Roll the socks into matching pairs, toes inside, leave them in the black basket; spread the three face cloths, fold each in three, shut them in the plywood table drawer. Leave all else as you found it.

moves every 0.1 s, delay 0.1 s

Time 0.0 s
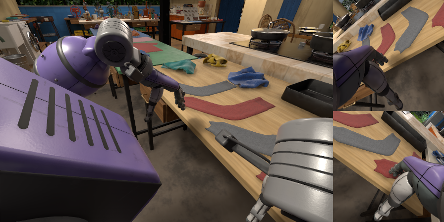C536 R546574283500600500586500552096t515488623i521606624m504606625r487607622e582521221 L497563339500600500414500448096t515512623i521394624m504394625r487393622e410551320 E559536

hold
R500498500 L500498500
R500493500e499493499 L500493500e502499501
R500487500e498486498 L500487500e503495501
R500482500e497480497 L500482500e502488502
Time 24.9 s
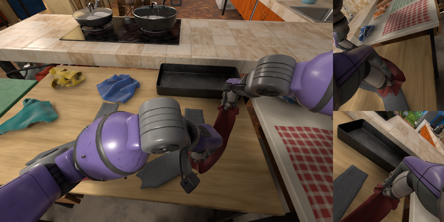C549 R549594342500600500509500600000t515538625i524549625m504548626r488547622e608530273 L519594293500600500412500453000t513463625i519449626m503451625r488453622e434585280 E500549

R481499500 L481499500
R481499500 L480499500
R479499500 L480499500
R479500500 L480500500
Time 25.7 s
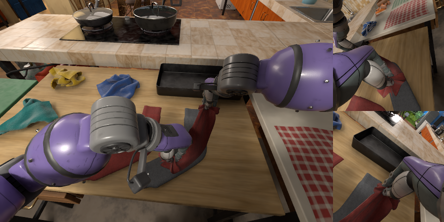C549 R531593342500600500509500600000t515538625i524549625m504548626r488547622e598531284 L501594293500600500412500453000t513463625i519449626m503451625r488453622e417583274 E500549

R477500500 L477500500
R477500500 L477500500
R477500500 L477500501
R477500500 L477500501
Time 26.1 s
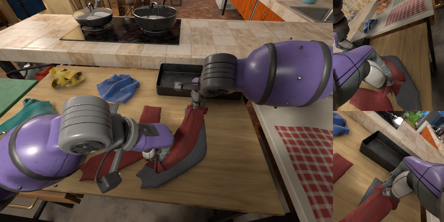C549 R521593342500600500509500600000t515538625i524549625m504548626r488547622e590532290 L491594293500600500412500453000t513463625i519449626m503451625r488453622e406580268 E500549

R476500500 L477500501
R476500500 L477501501
R476500500 L478501502
R477500500e479498510 L487500501
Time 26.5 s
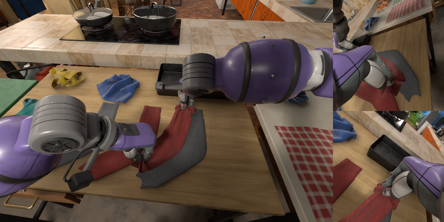C549 R511593342500600500508500600000t515538625i524549625m504548626r488547622e582532295 L480594294500600500412500453000t513463625i519449626m503451625r488453622e396576261 E500549

R478501500500500500500
R488500501
R496500500
L500500500
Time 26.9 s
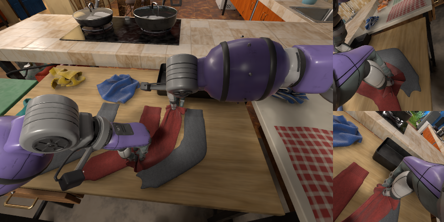C549 R504594342500600500509500600000t515538625i524549625m504548626r488547622e574532299 L478594294500600500412500453000t513463625i519449626m503451625r488453622e392574259 E500549

R500500500
hold
hold
hold
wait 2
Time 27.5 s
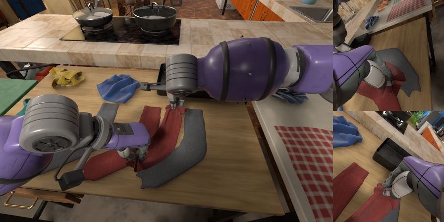C549 R503594342500600500509500600000t515538625i524549625m504548626r488547622e574532299 L478594294500600500412500453000t513463625i519449626m503451625r488453622e392574259 E500549

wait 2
R498501500 L497501501
R496503501 L494503501
R495504502 L491504501
R494504502 L490504501
R494504502 L489504502
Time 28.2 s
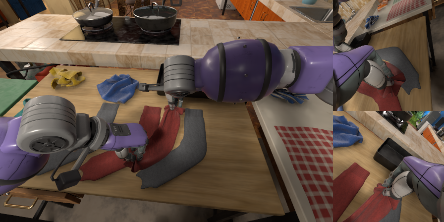C549 R502595342500600500509500600000t515538625i524549625m504548626r488547622e573533300 L476595294500600500412500453000t513463625i519449626m503451625r488453622e390572257 E500549

R493505502 L489505502
R492505502 L488506502
R491506502 L487506502
R490507502 L487506502
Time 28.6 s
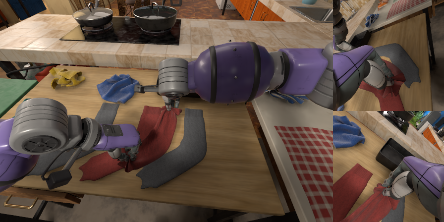C549 R499597343500600500509500600000t515538625i524549625m504548626r488547622e570534301 L471597295500600500412500453000t513463625i519449626m503451625r488453622e386569252 E500549

R490507502 L486507501
R490507502 L486507502
R488507502 L486508502
R488508502 L485508502
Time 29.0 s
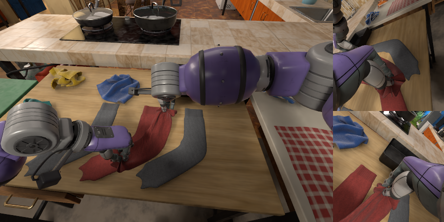C549 R494600344500600500509500600000t515538625i524549625m504548626r488547622e564537302 L465600296500600500412500453000t513463625i519449626m503451625r488453622e381564246 E500549

R488508502 L485508502
R488508502 L486508502
R487508502 L485508502
R486508502 L484509502
